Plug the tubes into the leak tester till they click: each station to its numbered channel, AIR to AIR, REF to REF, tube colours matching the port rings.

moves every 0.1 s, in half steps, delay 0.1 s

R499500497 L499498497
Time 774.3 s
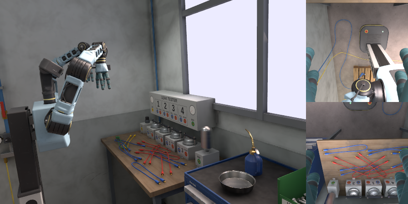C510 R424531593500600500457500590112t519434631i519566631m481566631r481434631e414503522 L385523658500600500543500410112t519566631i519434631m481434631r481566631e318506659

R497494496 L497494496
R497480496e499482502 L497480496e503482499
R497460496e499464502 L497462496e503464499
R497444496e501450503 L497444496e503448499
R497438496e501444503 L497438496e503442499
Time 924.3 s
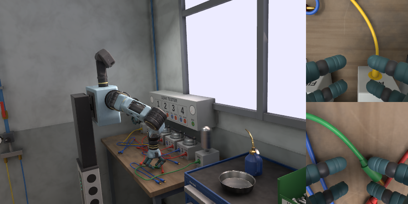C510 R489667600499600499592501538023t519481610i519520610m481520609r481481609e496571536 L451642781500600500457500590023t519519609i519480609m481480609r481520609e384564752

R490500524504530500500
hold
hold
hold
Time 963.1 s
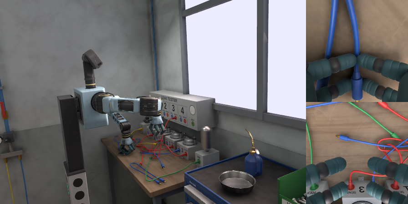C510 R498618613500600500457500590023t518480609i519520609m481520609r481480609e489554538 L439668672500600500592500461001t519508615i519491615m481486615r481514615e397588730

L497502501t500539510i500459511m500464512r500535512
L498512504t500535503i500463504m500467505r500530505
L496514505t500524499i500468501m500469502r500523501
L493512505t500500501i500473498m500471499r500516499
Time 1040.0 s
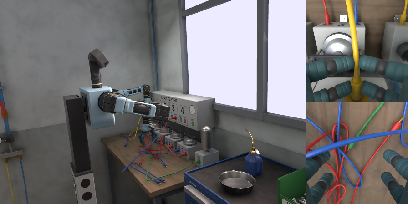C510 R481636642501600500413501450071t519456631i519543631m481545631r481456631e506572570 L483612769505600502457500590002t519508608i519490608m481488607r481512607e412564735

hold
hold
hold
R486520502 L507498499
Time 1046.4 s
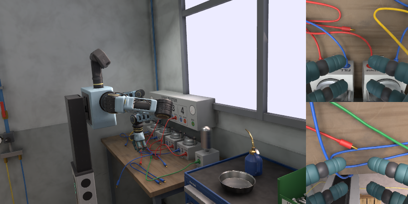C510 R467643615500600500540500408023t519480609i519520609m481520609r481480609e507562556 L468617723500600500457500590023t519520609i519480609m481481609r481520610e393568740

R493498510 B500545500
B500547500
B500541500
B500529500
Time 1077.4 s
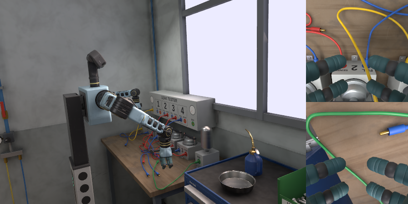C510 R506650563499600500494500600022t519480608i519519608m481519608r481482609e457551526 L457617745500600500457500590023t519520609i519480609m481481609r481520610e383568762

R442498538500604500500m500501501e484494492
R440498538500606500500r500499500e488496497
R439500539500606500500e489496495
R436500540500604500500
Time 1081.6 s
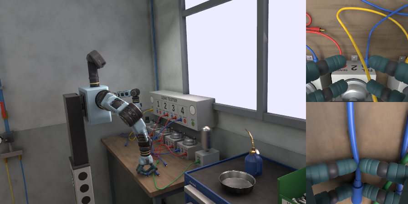C510 R478670585501600499596500529000t519493606i519509606m481512607r481488606e466562532 L457617746500600500457500590023t519520609i519480609m481481609r481520610e383568762

hold
R498466499
R495428506500496500500
R484398539500486500500
R467396577500474500500
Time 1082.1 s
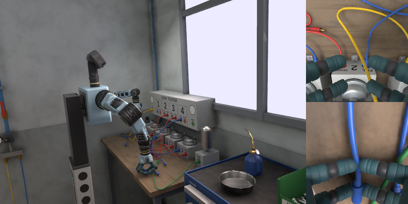C510 R478667585500600499596500529000t519493606i519509607m481512607r481489606e465560530 L457617746500600500457500590023t519520609i519480609m481481609r481520610e383568762

R452420614500462500500
R443450641499450502500e588558576
R436476656499442502500
R435490662500436500500
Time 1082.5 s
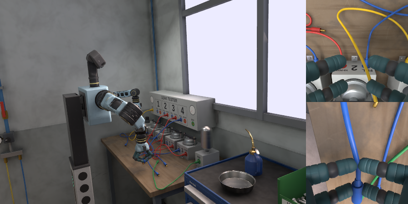C510 R472653600501600499590500544000t519493606i519509607m481512607r481489606e468562533 L457617745500600500457500590023t519520609i519480609m481481609r481520610e383568762

R433496663500430500500
R430498664500426500500e586578686
R429498666500424500500e565566698
R431498667502422501500e542550702
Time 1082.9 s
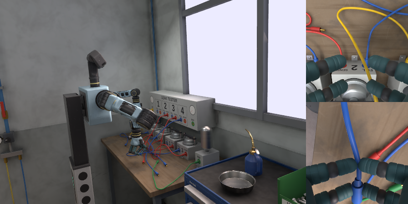C510 R462653625501600498568501573000t519493606i519509607m481512607r481489606e485576557 L457617746500600500457500590023t519520609i519480609m481481609r481520610e383568762

R435498668502420501500e521538701
R446498667502418501500e503522688
R487498656502420501500e496500656
R537498640504422502500
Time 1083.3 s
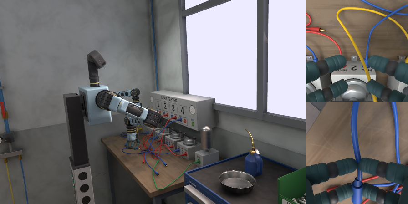C510 R452653651501600498532502595000t519493606i519509607m481512607r481489606e491583588 L457617746500600500457500590023t519520609i519480609m481481609r481520610e383568762

R594498605504424502500
R636498572504428502500
R663500545504432502500t500515486
R671502531504438502500
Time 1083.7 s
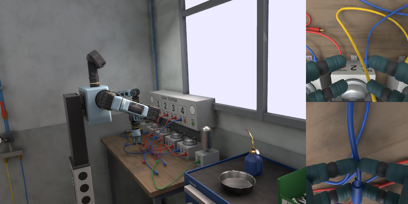C510 R462653670501600498491502600000t519493606i519509607m481512607r481489606e491579603 L457617746500600500457500590023t519520609i519480609m481481609r481520610e383568762

R669514528503444499500
R657528529503452499500e499490521
R627546526503466499500e490506535
R595556524504478497500
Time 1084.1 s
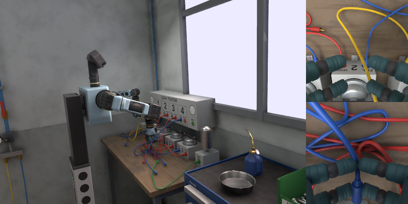C510 R488655675501600499460501592000t519493606i519509607m481512607r481489606e492576603 L457617746500600500457500590023t519520609i519480609m481481609r481520610e382568762

R559546515
hold
hold
R502504496i500478475
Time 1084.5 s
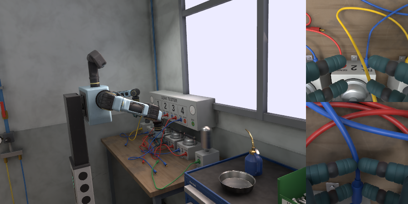C510 R500662679501600500452500588000t519493606i519509607m481512607r481489606e490578608 L457617746500600500457500590023t519520609i519480609m481481609r481520610e382568762

hold
hold
hold
hold
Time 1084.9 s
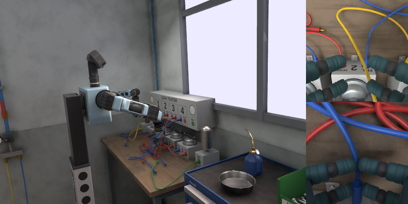C510 R501662679502600501452500588000t519493606i519509607m481512607r481489606e490578608 L457617746500600500457500590023t519520609i519480609m481481609r481520610e382568762

hold
R498500495
hold
hold
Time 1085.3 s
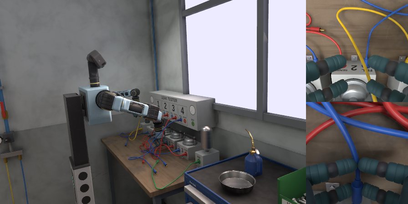C510 R501663679502600501452500588000t519493606i519509607m481512607r481489606e490578608 L457617746500600500457500590023t519520609i519480609m481481609r481520610e382568762

hold
R503496499499500502500
R504496500499502502500
R506494501
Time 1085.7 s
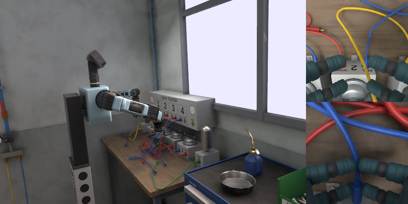C510 R501663679502600501452500588000t519493606i519509607m481512607r481489606e490578608 L457617746500600500457500590023t519520609i519480609m481481609r481520610e382568762

R508494502499502502500
R512494503
R513496504
R514498507
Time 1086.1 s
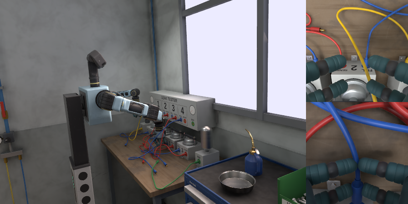C510 R502662679501600500453500588000t519493606i519509607m481512607r481489606e490578609 L457617746500600500457500590023t519520609i519480609m481481609r481520610e382568762

R517498506
R519498507
R519498507
R521500508
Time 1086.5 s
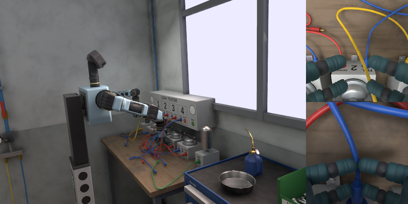C510 R504662681500600500452500588000t519493606i519509607m481512607r481489606e489578611 L457617746500600500457500590023t519520609i519480609m481481609r481520610e382568762

R522500509
R523500507
R527498509
hold
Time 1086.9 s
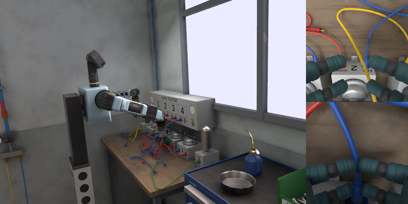C510 R506662682501600500452500588000t519493606i519509607m481512607r481489607e488579613 L456617745500600500457500590023t519520609i519480609m481481609r481520610e383568762

hold
R518498504
hold
hold
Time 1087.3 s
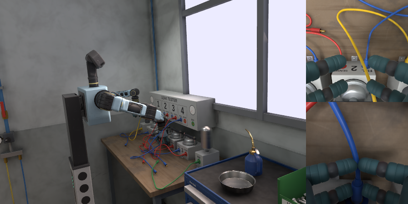C510 R507662682501600500452500588000t519493606i519509607m481512607r481489607e487579614 L456617745500600500457500590023t519520609i519480609m481481609r481520610e383568762

hold
R507498499t500513489i500480478m500479480r500520480
R498498495t500504496i500490490m500488491r500511491
R496498494t500492502i500505500m500502500r500498500
R496500494t500488503i500511502m500508502r500492502
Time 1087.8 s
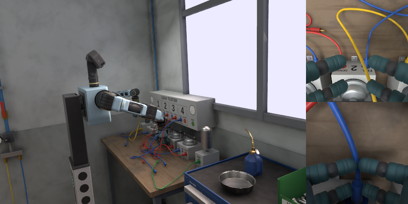C510 R507662682501600500452500588000t519492606i519509607m481512607r481488607e488579614 L457617746500600500457500590023t519520609i519480609m481481609r481520610e383568762

R495498493t500487503i500513502m500508502r500492502
R493496492t500492502i500510502m500508502r500492502
R486488491t500497501i500504501m500503501r500497501
R483476490
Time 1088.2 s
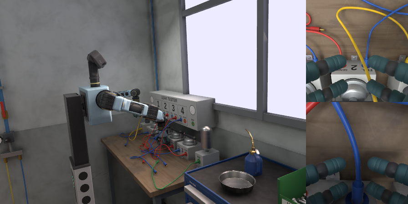C510 R507662682501600500452500588025t519480609i519520609m481520609r481480609e488578612 L457618746500600500457500590023t519520609i519480609m481481609r481520610e383568762

R476450486t500501500i500499500m500499500r500501500e520472476
R467418482500502500500
R456386477500510500500
R445362471499520502500
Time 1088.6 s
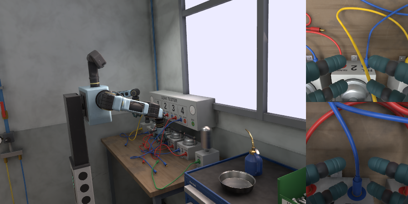C510 R503654680501600500453500588024t519480609i519520609m481520609r481480609e491575609 L457618746500600500457500590023t519520609i519480609m481481609r481520610e382568762

R438348468499530502500
R436340467499538502500e523432458
R434338466497544501500e518428462
R435336464497548501500
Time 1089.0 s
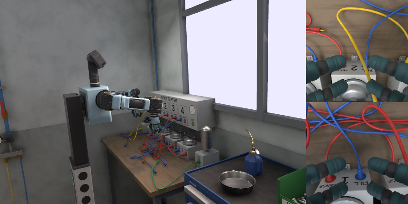C510 R494631676501600501467500595023t519480609i519520609m481520609r481480609e496566600 L457617746500600500457500590023t519520609i519480609m481481609r481520610e382568762

R439338457497552501500
R446342445497556501500
R470364415499560502500
R498390384499562502500
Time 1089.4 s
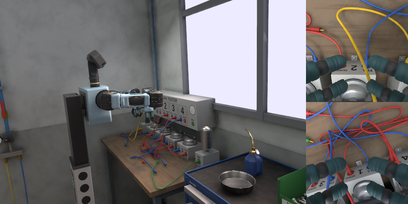C510 R485606669501600500495500600023t519480609i519520609m481520609r481480609e498555595 L457618746500600500457500590023t519520609i519480609m481481609r481520610e382568762

R528430358499564502500e489472362
R550460344496566503500
R565484338496566503500
R572494337496566503500
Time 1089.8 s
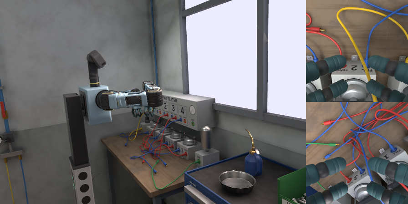C510 R489595649500600501528499596023t519480609i519520609m481520609r481480609e497550576 L457617746500600500457500590023t519520609i519480609m481481609r481520610e382568762

R572504337497566501500
R572516341497566501500
R562550357498564499500
R552588378498562499500
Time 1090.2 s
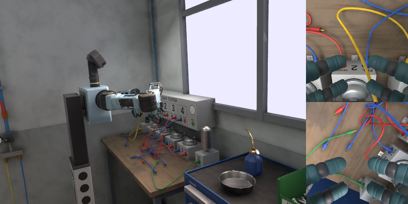C510 R500596624499600500560500580023t519480609i519520609m481520609r481480609e487551552 L457617746500600500457500590023t519520609i519480609m481481609r481520610e382568762

R535626417498560499500
R519652451498558499500
R507668477498554499500e495532497
R501674489498548499500e506534510
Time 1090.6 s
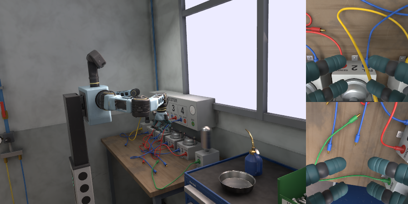C510 R506615612499600500582501557023t519480609i519520609m481520609r481480609e478555541 L457617745500600500457500590023t519520609i519480609m481481609r481520610e383568762

R498670495499542497500
R495662496499536497500
R495644497501526498500
R495620497501516498500
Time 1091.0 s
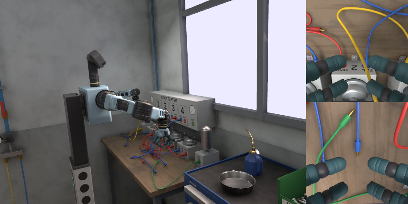C510 R507641611499600499593501537023t519480609i519520609m481520609r481480609e480561543 L457617746500600500457500590023t519520609i519480609m481481609r481520610e383568762

R496582498
hold
hold
hold
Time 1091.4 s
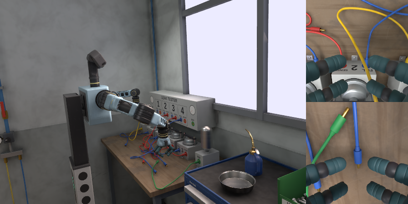C510 R506653611499600500594501533023t519480609i519520609m481520609r481480609e481566546 L457617746500600500457500590023t519520609i519480609m481481609r481520610e383568762

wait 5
R499498502
hold
hold
hold
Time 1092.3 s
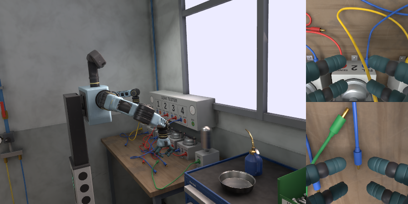C510 R506654611499600500594501533023t519480609i519520609m481520609r481480609e481566546 L457617746500600500457500590023t519520609i519480609m481481609r481520610e383568762

hold
R496520505504498500500
R495542511508496502500
R493560514512494503500
R493566514513494504500
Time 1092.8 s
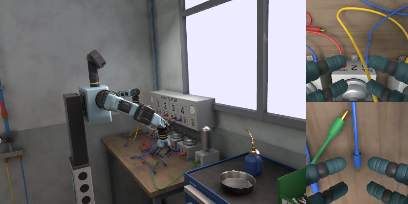C510 R506656612499600501594500534023t519480609i519520609m481520609r481480609e482567547 L457617746500600500457500590023t519520609i519480609m481481609r481520610e383568762

R494562513
R496556509e508520520
R496544505e508516520
R498534504e507512517
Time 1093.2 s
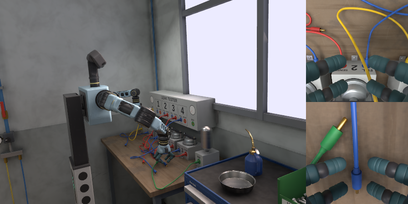C510 R505666614497600507593501536023t519480609i519520609m481520609r481480609e483571550 L457617746500600500457500590023t519520609i519480609m481481609r481520610e383568762

R497520501
hold
Rt500505500i500495500m500496501r500504501
R498508499502500501500
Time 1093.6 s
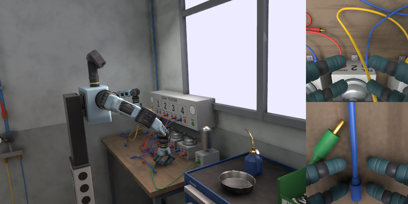C510 R505669615497600507593500536023t519480609i519520609m481519608r481481608e483572552 L457617746500600500457500590023t519520609i519480609m481481609r481520610e383568762

Rt500505500i500495500
Rt500505500i500495500m500497502r500503502
Rt500505500i500495500m500497502r500503502
Rt500505500i500495500m500497502r500501502
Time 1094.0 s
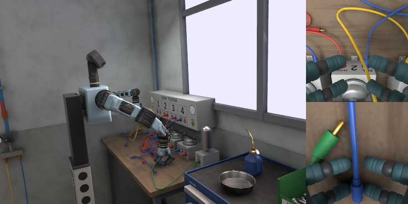C510 R505670615498600507593500536013t519486609i519515609m481515607r481485607e483572552 L457617746500600500457500590023t519520609i519480609m481481609r481520610e383568762

Rt500505500i500495500m500502502r500498502
R497508496t500505500i500495500
Rt500505500i500495500
Rt500501499i500499499m500502502
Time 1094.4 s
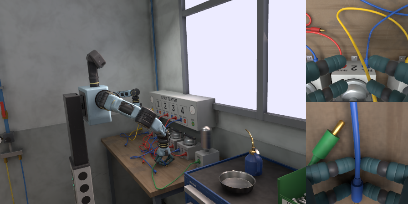C510 R505670615498600507593500536002t519492610i519510610m481514607r481486607e483572552 L457617746500600500457500590023t519520609i519480609m481481609r481520610e383568762

Rt500508493i500488491m500490495r500510495
Rt500514486i500479479m500481485r500519485
Rt500518480i500474469m500476475r500524475
Rt500518481i500475471m500477477r500523477
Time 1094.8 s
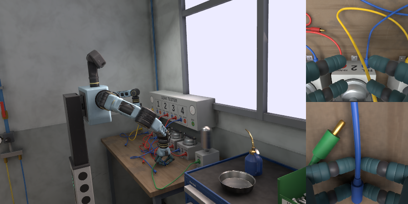C510 R505670615497600508593500536001t519492609i519510609m481512606r481488606e483572552 L457617746500600500457500590023t519520609i519480609m481481609r481520610e383568762

Rt500517482m500478478r500522478
Rt500517483i500476473
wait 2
R497466496
R497426492
R494384480500492500500
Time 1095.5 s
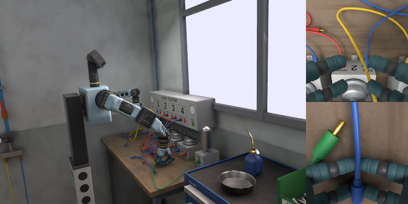C510 R505670615497600507593500536000t519493608i519509608m481512606r481488606e483572551 L457617746500600500457500590023t519520609i519480609m481481609r481520610e383568762

R487362458500484500500
R479356432498476499500
R474358410498470499500
R470366392497466501500
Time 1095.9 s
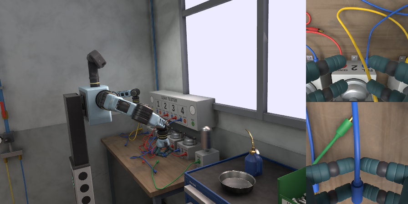C510 R504651610497600508591499542000t519493608i519509608m481512606r481488606e478563542 L457617746500600500457500590023t519520609i519480609m481481609r481520610e382568762

R466374382497462501500
R464378376497458501500
R465378374497454501500e367458436
R464376376497452501500e362468449
